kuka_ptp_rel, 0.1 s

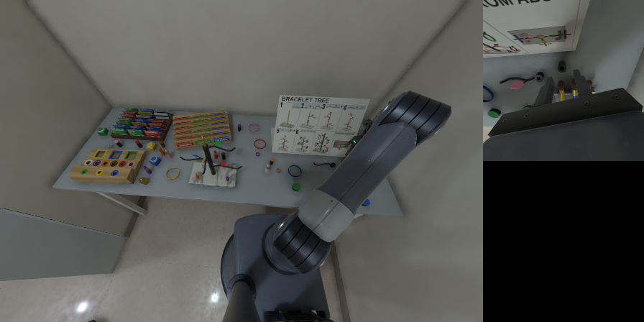R joints 45 60 60 0 61 -53, 469 -410 82, 0 0 -100, 13 -99 0, 40. Torso joints 510. Base. Camera 11 151 742, 54 -1 -84, -1 -100 0

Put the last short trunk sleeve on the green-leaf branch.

PTP_REL {A1 -0.03, A2 -0.10, A3 0.18, A4 0.00, A5 -0.09, A6 0.03}
